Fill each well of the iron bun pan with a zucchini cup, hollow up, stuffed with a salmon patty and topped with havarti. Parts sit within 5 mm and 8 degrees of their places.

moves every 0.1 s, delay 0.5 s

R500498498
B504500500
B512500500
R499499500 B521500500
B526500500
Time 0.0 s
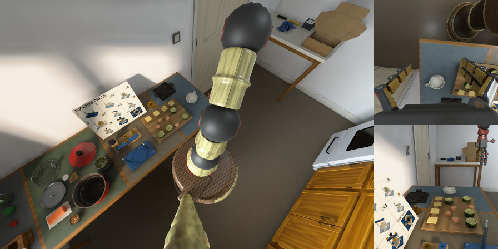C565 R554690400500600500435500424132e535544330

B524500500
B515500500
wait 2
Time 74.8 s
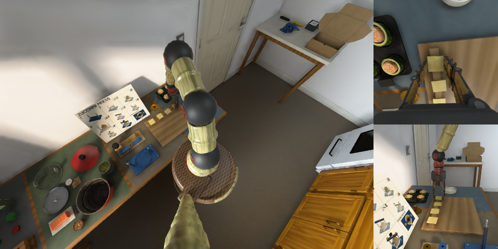C565 R473735412500600500562500421046e493578356

R494498546500497500500
R494501546500497500500
R495501544501497500500
R496502537501497500500
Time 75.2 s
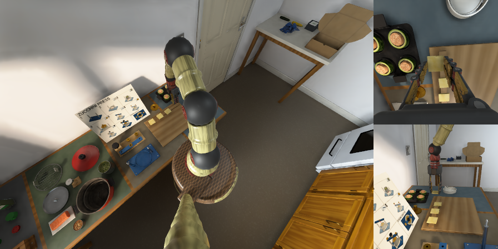C565 R471727427500600500565500424046e493578359

R497502529
R498501518502498500500
R499500508
R499499501
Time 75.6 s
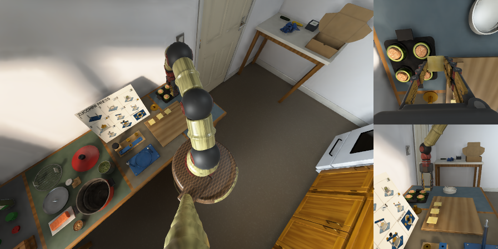C565 R469728445500600499568499427046e492589367

hold
hold
hold
hold
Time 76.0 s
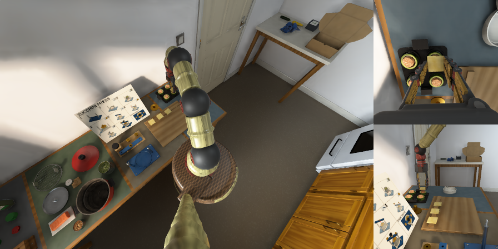C565 R468729452501600500570500428046e492596371

hold
R500499498
R500502498
R501506497499500500500
R501508497
R500507498
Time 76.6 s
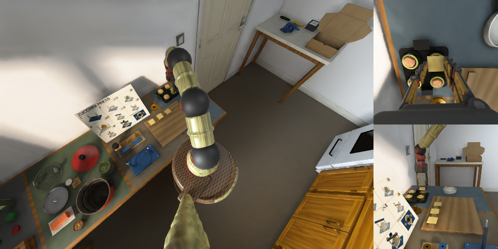C565 R468729453500600501570500428046e492596371

R500505498
R500502498501500500513
hold
hold
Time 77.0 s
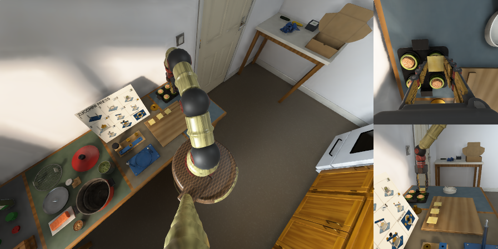C565 R468732452500600500570499428046e492598372

hold
hold
hold
R500497498
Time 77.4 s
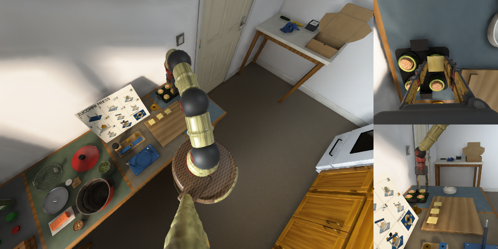C565 R468734452500600500570500428046e492599372

R500491498
R500485495
R498479487
R496479476
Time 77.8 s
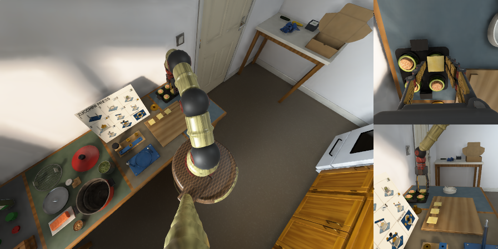C565 R468734452500600500570500428059e491599372

R493485463
R492493453499500500500
R491497447
R490498447
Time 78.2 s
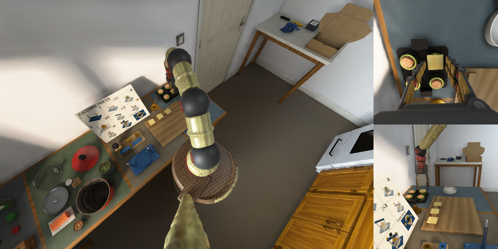C565 R468730450500600500570500428059e492594370

R490500445
R491501445
R491502446
R491503449
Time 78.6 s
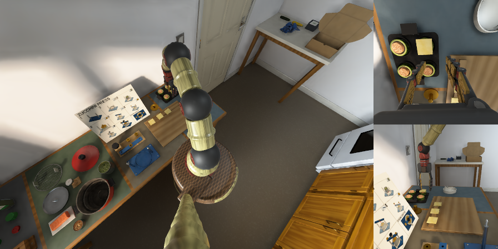C565 R464726431500600501570500428059e490583362

R492504456499501500500
R494504465
R497503479
R499502489
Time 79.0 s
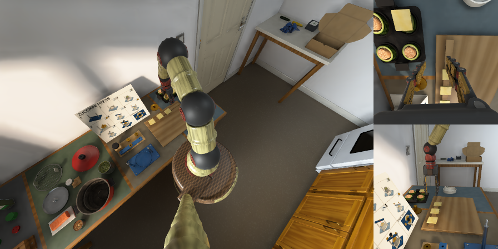C565 R461727412500600501570500428059e487574352

hold
hold
R500498499
hold
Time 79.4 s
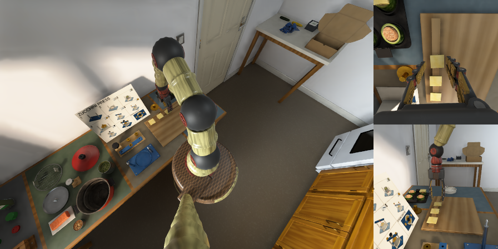C565 R458729398500600500569500428059e484571347

hold
hold
R501500500
R501506501
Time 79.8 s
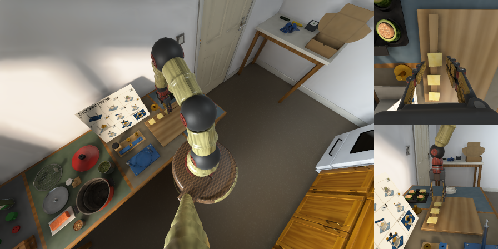C565 R458729397500600500569500428059e484571347

R500513501
R500516500
R500515499
R500510499
R501506498501499500485
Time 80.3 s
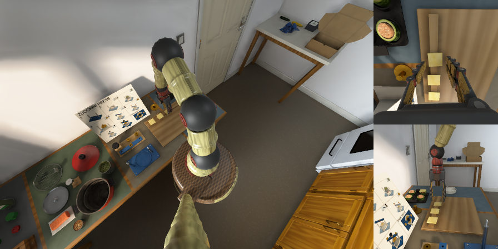C565 R458731397500600500569500428059e484572348

hold
hold
hold
hold
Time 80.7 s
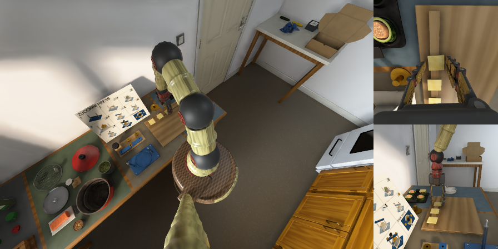C565 R458737397500600499569499428059e483577350

hold
hold
hold
R500497499
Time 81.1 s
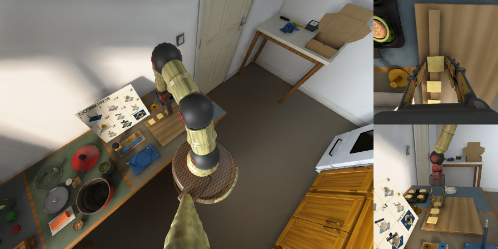C565 R458738397500600500570500428051e482578350

R500491500
R500484503
R499476511
R497475520
R495478532
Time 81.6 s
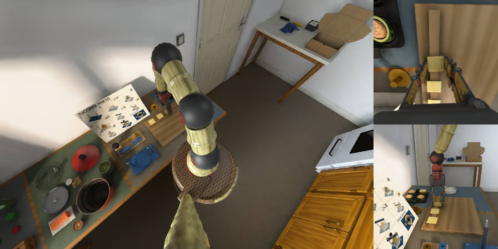C565 R458738397500600500570500428046e482578350

R494486539
R494493544
R494499545
R494502545
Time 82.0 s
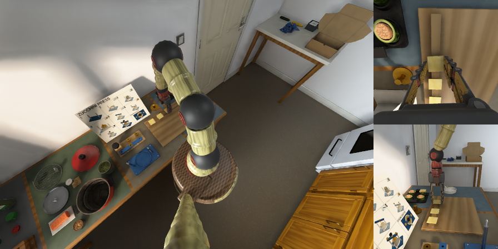C565 R458731401500600500570500428046e484574349

R494502542
R495502536501500501500
R496502527
R498501516
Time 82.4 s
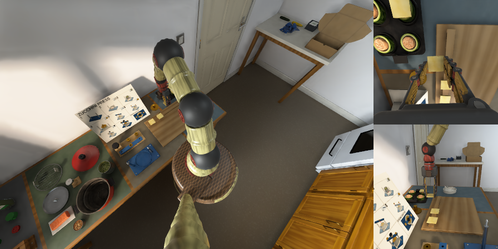C565 R455727417501600500570499428046e484579356

R499499507
R500498501
hold
hold
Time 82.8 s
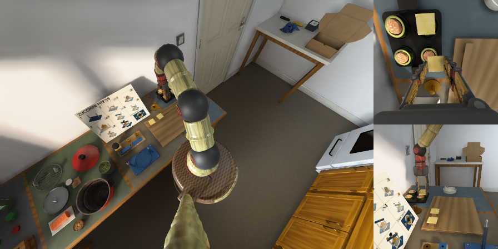C565 R453729434500600499570500428046e484588363

hold
hold
R500500498
R499503498
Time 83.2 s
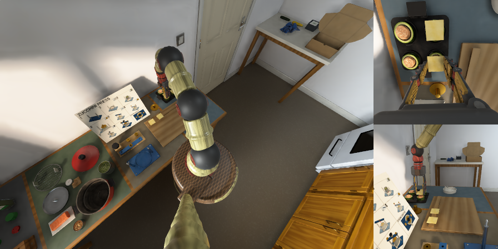C565 R452729437500600500570500428046e483590364

R499506497
R499507498
R500507499
R500504499
R501502498500500500513
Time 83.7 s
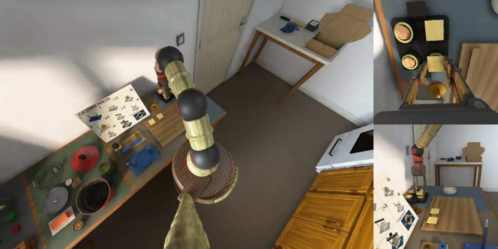C565 R452730437500600500570500428046e483590364

hold
hold
hold
hold
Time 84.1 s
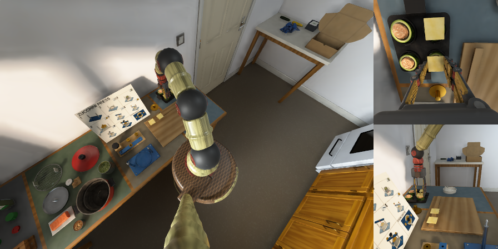C565 R452733437500600500570500428046e483593365

hold
R500496499
R500491498
R499485495
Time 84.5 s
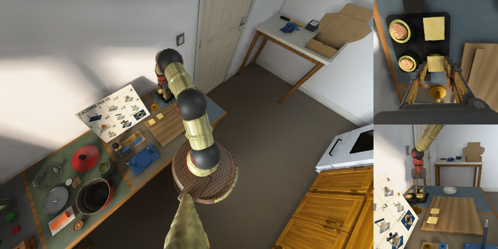C565 R452734437500600500570500428049e483593365

R498480487
R496479477500501500500
R493485465
R491492456
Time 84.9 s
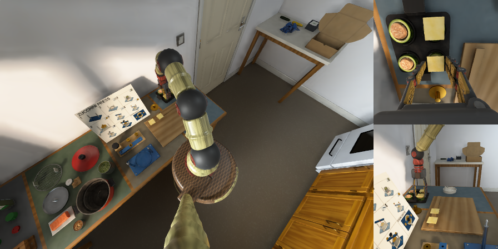C565 R452734437500600500570500428059e483592365

R490498450500501499500
R490498450500502500500
R490500449
R491501449499501500500
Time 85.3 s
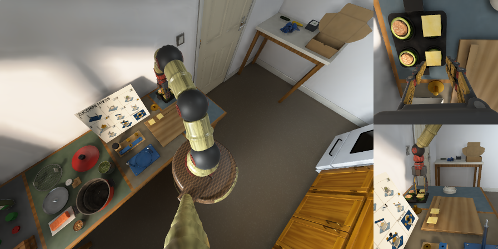C565 R450727431500600500569501428059e482583359

R490503449499501500500
R490504452499501500500
R492504458499501500500
R494504467499501500500
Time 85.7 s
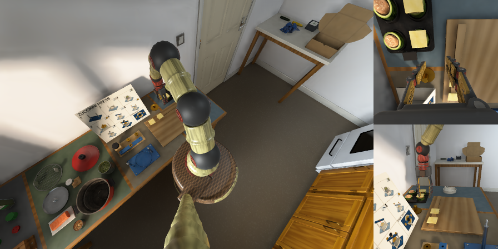C565 R447726411500600501568501427059e480575350

R497503480
R499501490
hold
R501499499
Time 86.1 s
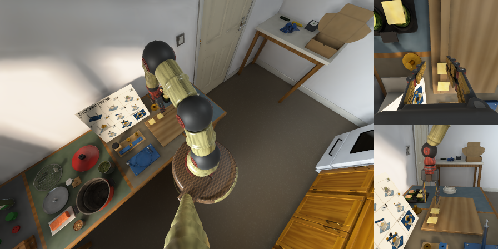C565 R443728392500600501567500426059e476571342

hold
hold
hold
R501501500
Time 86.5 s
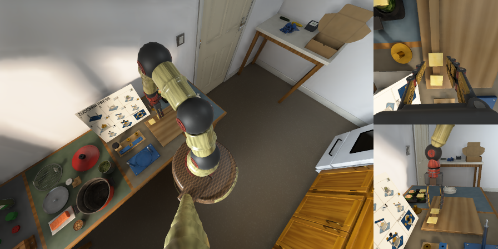C565 R441729384500600500566500425059e475571340

R502507501
R503513502500501500500
R502515501
R501514500
R501511498
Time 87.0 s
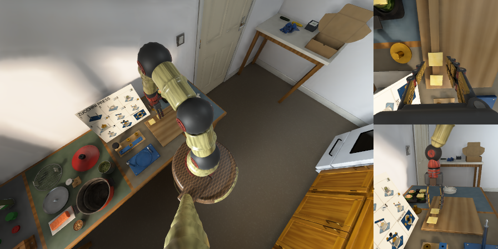C565 R441730384500600500566500425059e475571340

R501506499501500500485
hold
hold
hold
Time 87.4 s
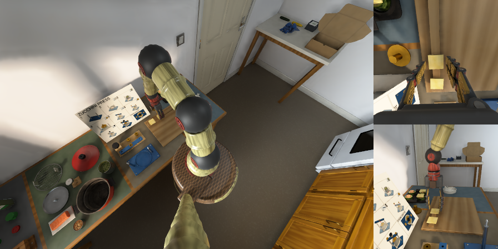C565 R442735385500600500566500425059e473576343

hold
hold
R500497500500500500490
R500491500
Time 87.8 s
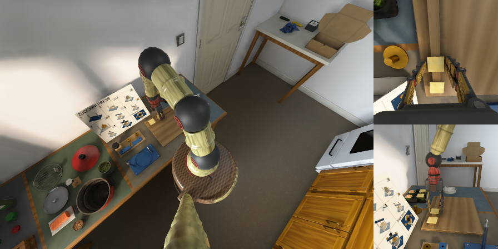C565 R442738385500600500566500425058e473577343

R500484504500500501505
R500477513500499501500
R500475524
R498479537
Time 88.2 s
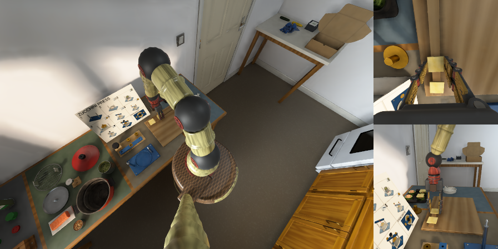C565 R442738385500600500566500425046e472577343

R497486547500499499500
R497493551
R497497553500499500496
R497498552
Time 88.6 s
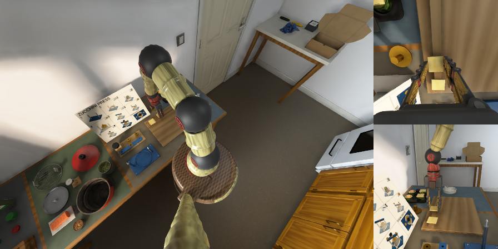C565 R441730390499600500566501425043e475573343

R498497552501499501500
R497498552
R497500552501499500500
R496502552501499500500
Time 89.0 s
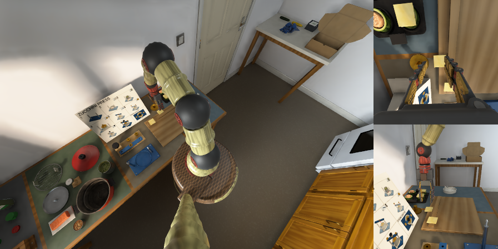C565 R440727408500600500567499426050e476579351

R497503549502499500500
R497502542502499500500
R498502531501499500500
R499500518
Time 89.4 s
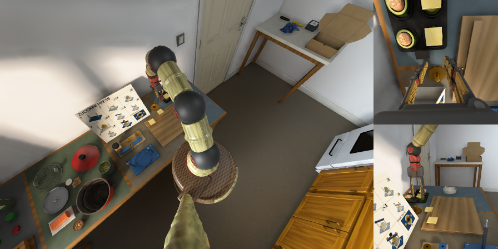C565 R438727433500600499568499427046e476590362

R499500507
R499498501
hold
R500498499
